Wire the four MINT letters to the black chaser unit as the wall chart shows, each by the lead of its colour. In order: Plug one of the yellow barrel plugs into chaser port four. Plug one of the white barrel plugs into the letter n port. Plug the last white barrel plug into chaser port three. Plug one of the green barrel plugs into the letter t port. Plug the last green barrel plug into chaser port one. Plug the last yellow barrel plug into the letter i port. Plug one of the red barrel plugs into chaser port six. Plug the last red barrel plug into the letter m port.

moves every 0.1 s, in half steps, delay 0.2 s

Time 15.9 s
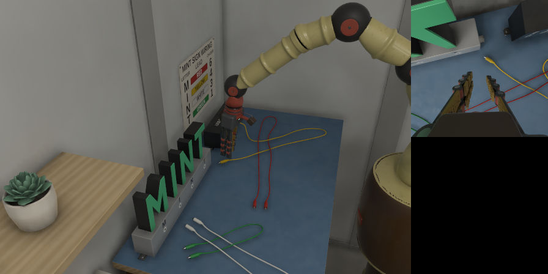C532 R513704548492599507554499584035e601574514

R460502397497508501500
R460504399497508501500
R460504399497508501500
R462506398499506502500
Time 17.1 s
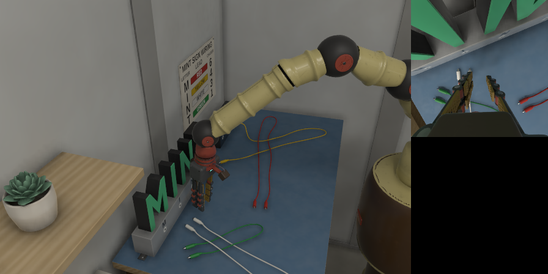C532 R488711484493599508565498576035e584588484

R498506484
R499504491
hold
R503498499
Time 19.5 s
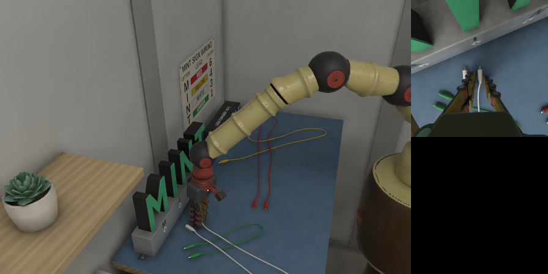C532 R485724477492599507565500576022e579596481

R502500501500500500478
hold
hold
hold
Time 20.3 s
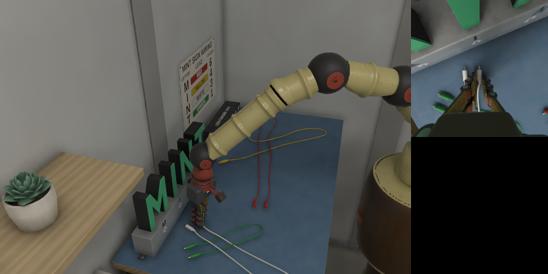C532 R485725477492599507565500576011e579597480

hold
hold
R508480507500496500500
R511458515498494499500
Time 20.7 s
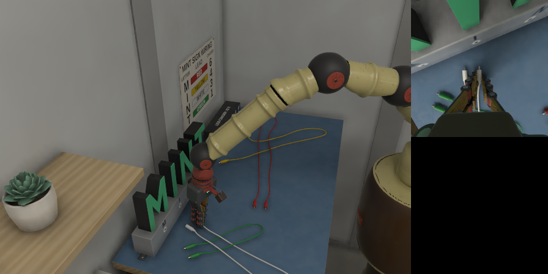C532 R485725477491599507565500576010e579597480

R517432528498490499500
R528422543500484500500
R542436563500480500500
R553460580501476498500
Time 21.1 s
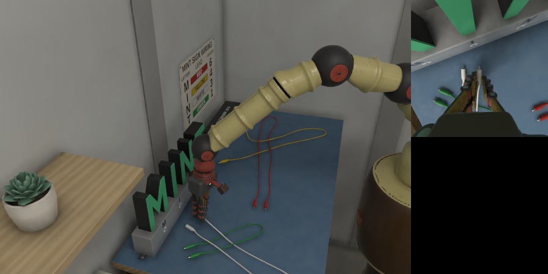C532 R487718480491599506562500579011e582591483

R550490592501476496500
R538512592501478498500
R515534577501482498500
R493540557501484498500
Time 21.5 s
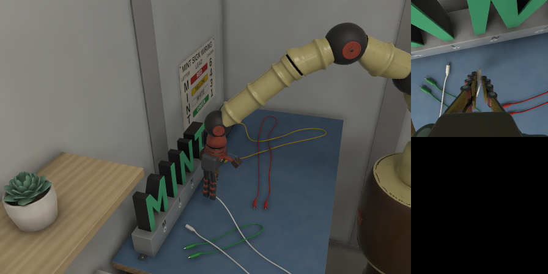C532 R497709496490599505547500588011e591580491

R477530536501488498500
R467508524501494503500
R471496514501498503500
R480494512
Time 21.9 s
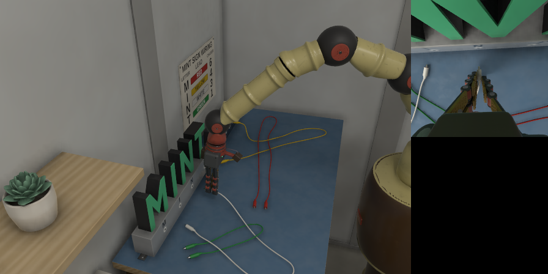C532 R496717509492600503536500593010e587585498

R488494508
R493496506
R494496504
hold
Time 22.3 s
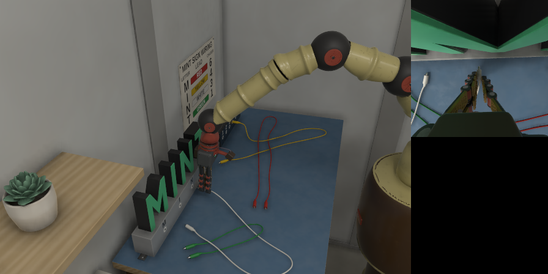C532 R491717512491600503535500594010e585589499

hold
hold
hold
hold
hold
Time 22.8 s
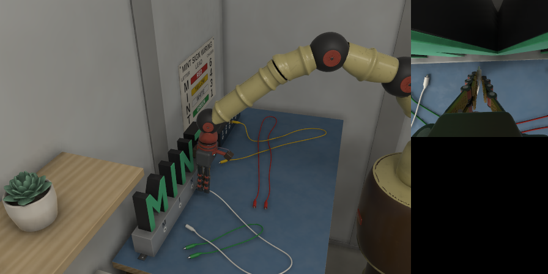C532 R490717512491600503535500594010e584589499

R499496504
R494496504
R492494505
R493494506501500503500
R494494504
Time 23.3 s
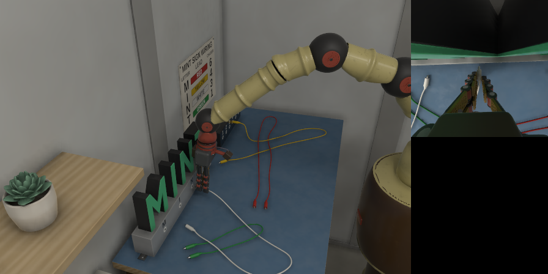C532 R489717512491600503535500594010e584590500

R497496503
R494496504
R493496506
R491496507
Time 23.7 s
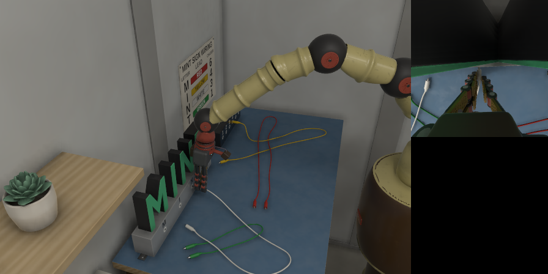C532 R487716513490599504535500594010e583590500

R489496506501500503500
R486496508500500504500
R484496509
R482496508502500505500
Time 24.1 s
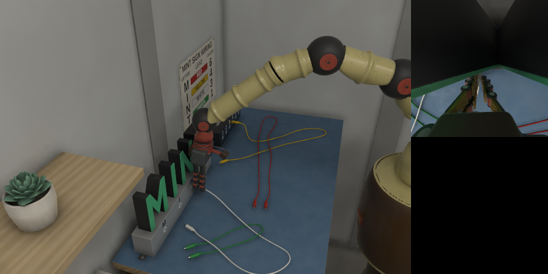C532 R486717514490599504535500594010e582592500

R484496509
hold
hold
R493496506500500504500
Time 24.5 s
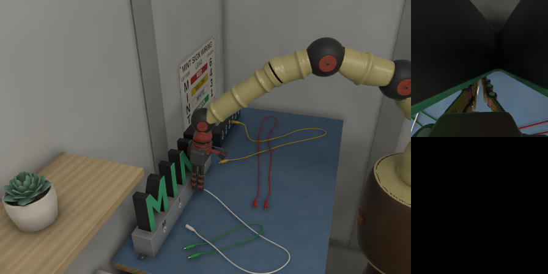C532 R484717514490599504535499594010e581593500

R499496504499500502500
R502496501
R504496500500500500500
R506496500
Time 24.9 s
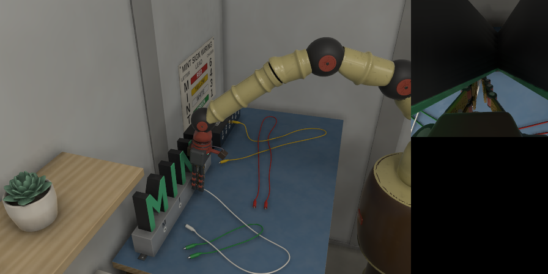C532 R484717514490599504535500594010e581593501

hold
hold
hold
R506496500500500500515
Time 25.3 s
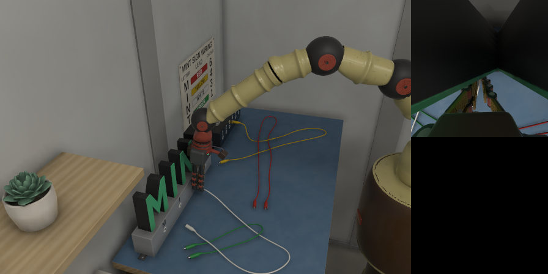C532 R484717514490599504535500594010e582592500

hold
hold
hold
hold
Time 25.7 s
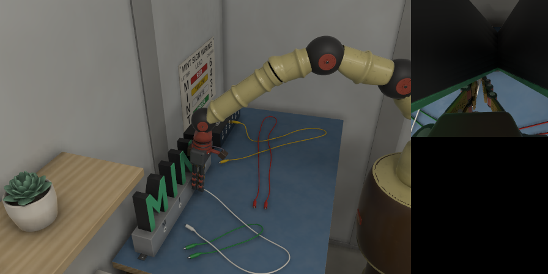C532 R485717514490599504535500594013e582592500

hold
R501498503
hold
hold
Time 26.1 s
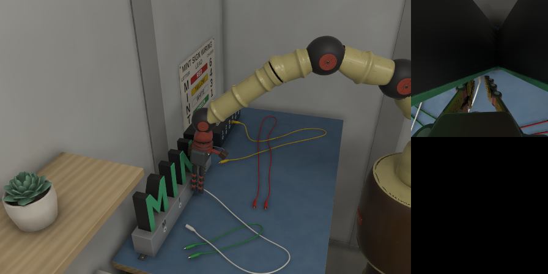C532 R485717514490599504535500594025e582592500

hold
R510478497
R519460490
R532444472500506500500
R542442452498512499510
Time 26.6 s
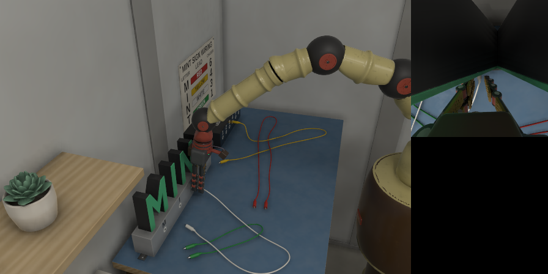C532 R485715514490599504535500594025e583591500

R531456426500518500500
R515478405500522500500
R486498398499524497500
R463510402499526497500
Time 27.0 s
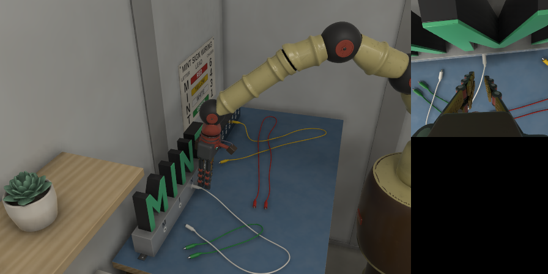C532 R492705503490599505543500590025e590581494

R456520414498524499500
R463524428497520501500
R472522444499514502500
R481522461499510502500
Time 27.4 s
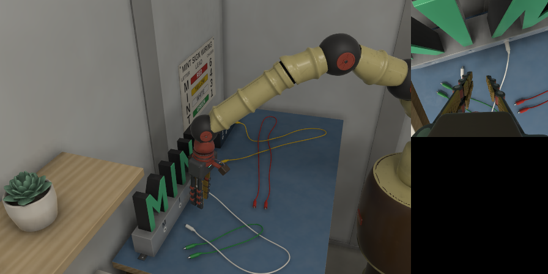C532 R486707482492599507559499581036e585587484

R486520471
R490514481
R494508489
R498504493
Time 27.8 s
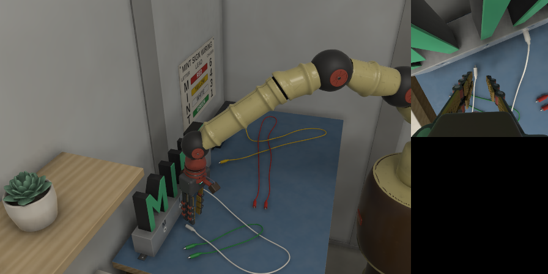C532 R480713472493599507565499576035e579595478

R500500496
hold
hold
hold
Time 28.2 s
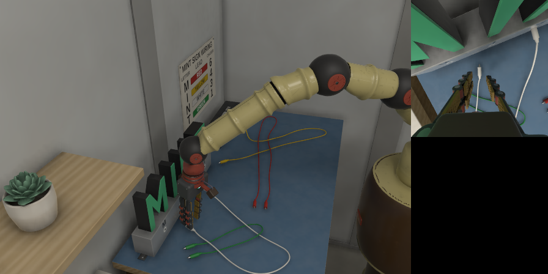C532 R479715470492599507565500576035e578597477

hold
R503512503500500500487
R503526503
R503534503
R501530503
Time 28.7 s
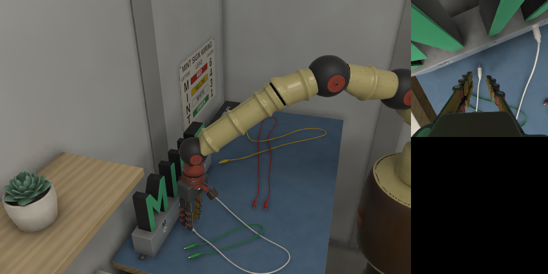C532 R479717470492599507565500576035e578597477

R503522503
R503516503
R502508501
R504506501
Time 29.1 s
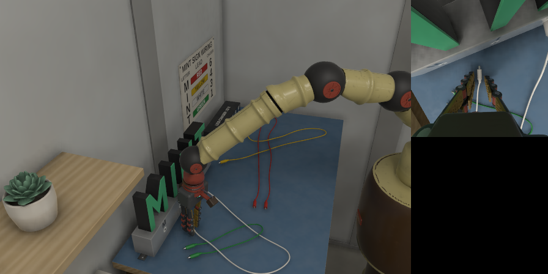C532 R479724470492599507565500576023e576601477

hold
hold
R504500501500500500478
hold
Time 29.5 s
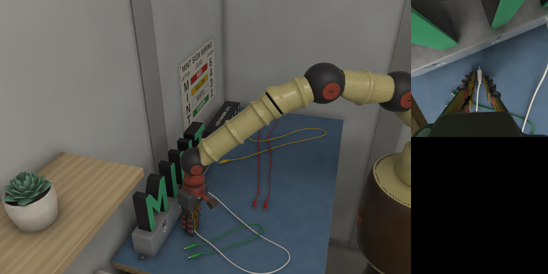C532 R479725470492599507565500576022e576602477

hold
hold
hold
hold
hold
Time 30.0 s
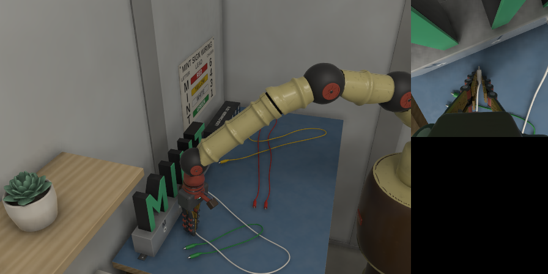C532 R479725470492599507565500576011e575603477

hold
hold
hold
R509482510
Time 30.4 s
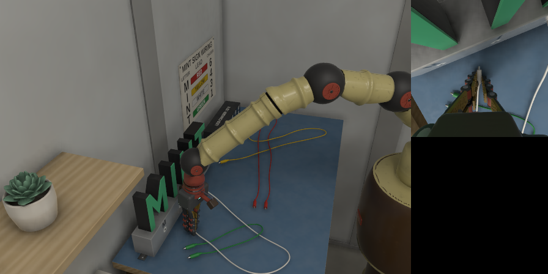C532 R479725470492599507565500576010e576602477

R517462522
R525442542499498502500
R535436559500496500500
R543440577498496499500
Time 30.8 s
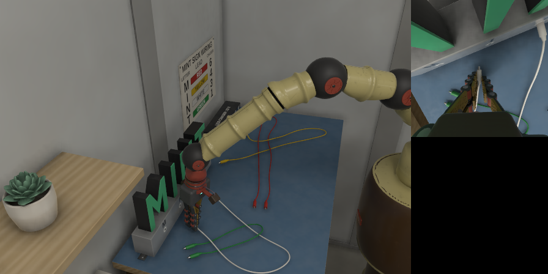C532 R481721473492599507565500576010e577599478

R546450586499494497500
R547460595501494498500
R545466599503494499500
R547474600501494498500
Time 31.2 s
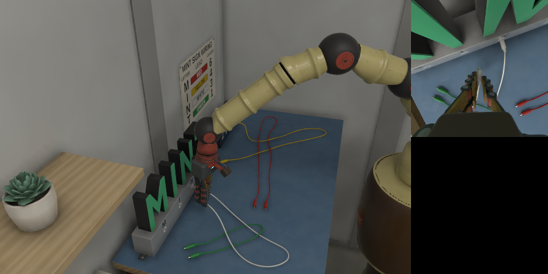C532 R490709490491599505562501579010e586586486

R547478602501494498500
R546482603501494498500
R546484603501494498500
R547488602503492499500
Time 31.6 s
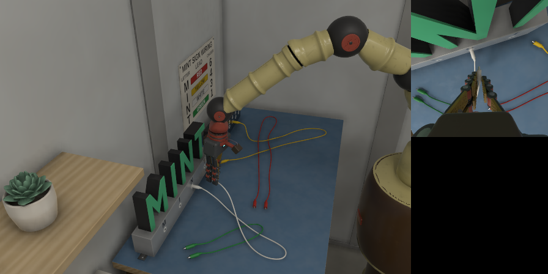C532 R500704512491599505558501582010e594578497

R546490603502492501500
R546494603500494500500
R546494603501494498500
R546496603503492499500
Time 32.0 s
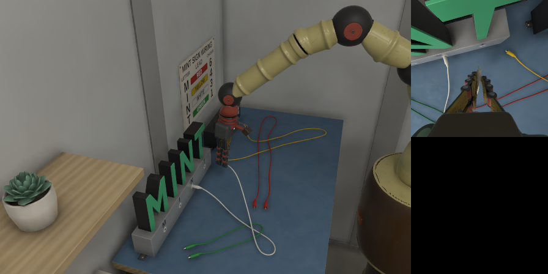C532 R509702534491599505553501585010e600574507

R544496603503492499500
R545498601502492501500
R544498603502494501500
R544500603501494498500
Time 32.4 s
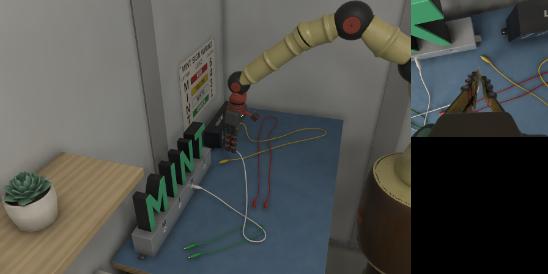C532 R519702557491600504548501588010e604573517

R545500601501494498500
R543502600502494501500
R543504600502492501500
R543506600503492499500
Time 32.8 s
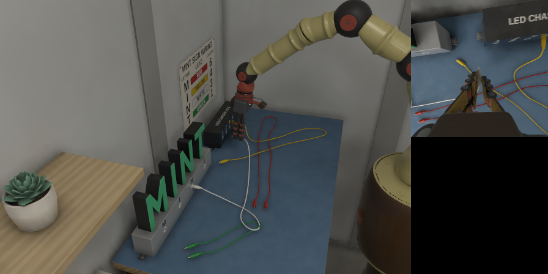C532 R528703579491600503544501590010e608575528

R540512601503494499500
R534524597502496501500
R525536587502496501500
R510544568503496499500
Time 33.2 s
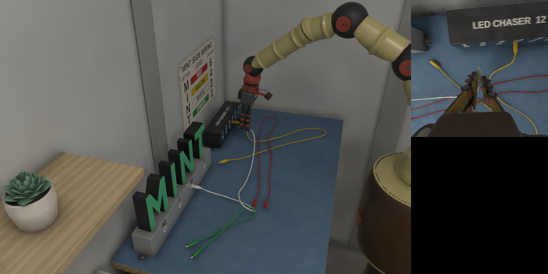C532 R537706602491600503539501592010e611579540

R496544550503496499500
R480530531
R469510520
R470496512
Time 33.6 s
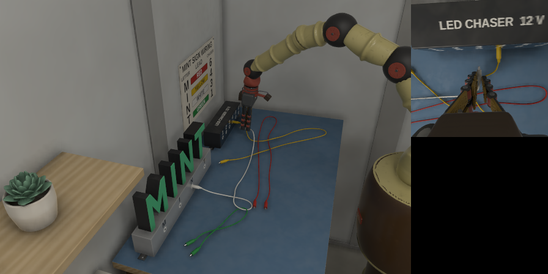C532 R537716617491600502536501593010e608590551

R478496507501498503500
R486498503
R491496501
hold
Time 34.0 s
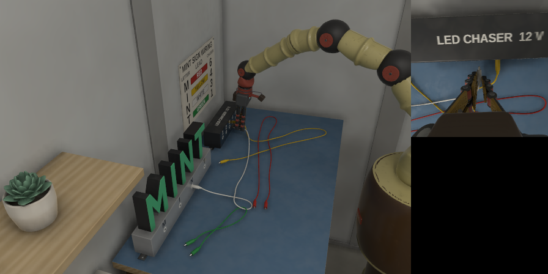C532 R531717620491600503535500593010e605595554

R499496497
hold
hold
hold
hold
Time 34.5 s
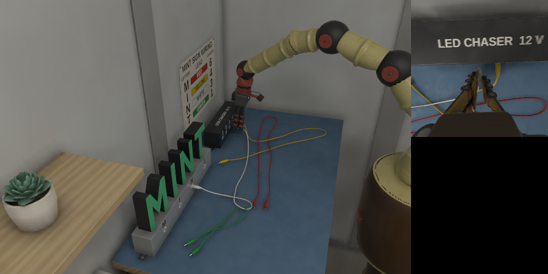C532 R530717620490599503535500594010e604596554

hold
R500494494
hold
hold
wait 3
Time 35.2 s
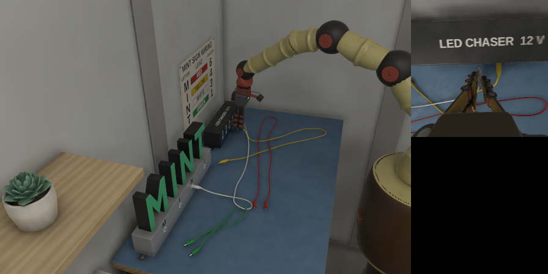C532 R530717619490599503535500594010e604596554

hold
R498496499
R493494502
R493494502
R494494500
R494496500502500501500
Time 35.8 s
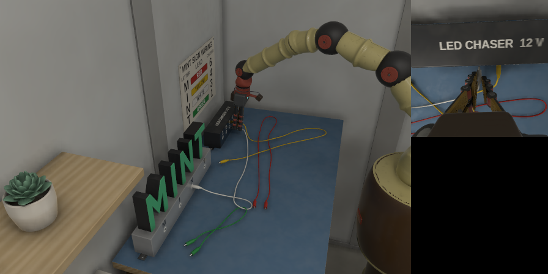C532 R529717620490599503535500594010e603597554

R493496502
R490496503
R488496504501500503500
R485496505
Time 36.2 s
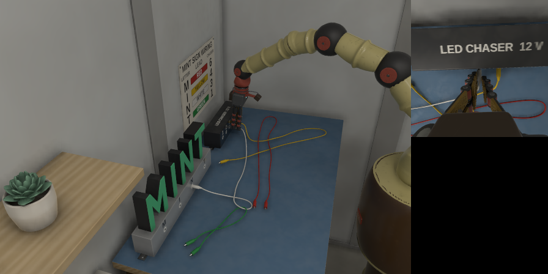C532 R527717620491599504535500594010e603598554

R483496506503500503500
R483496506
R485496505502500505500
hold
